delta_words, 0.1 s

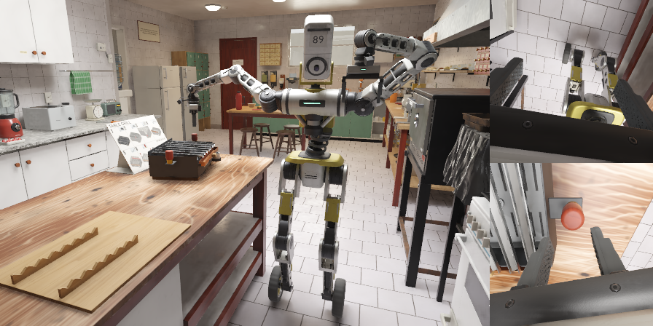R -305 299 1958, -1 100 0, -10 0 99, 46. L 425 100 1220, 0 100 0, -93 0 36, 110. Base. Camera 527, 0 27 96, 100 1 0

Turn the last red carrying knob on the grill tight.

R right 25 up 41 near 18 tipaway 0 L right 0 B500500500
